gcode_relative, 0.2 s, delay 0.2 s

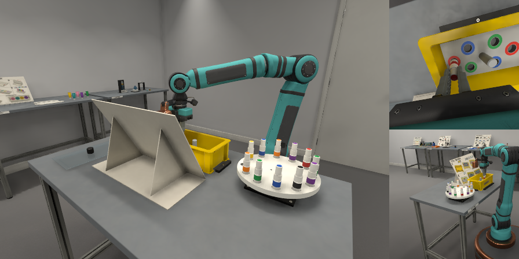R 329 -327 94, 0 0 -100, 14 99 0, 15. Camera 1023 133 386, -83 -46 -31, -49 87 0

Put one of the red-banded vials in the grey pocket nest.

G91 G1 X0.1 Y0.6 Z-4.6 A0.0 B0.0 C0.0 S0.2
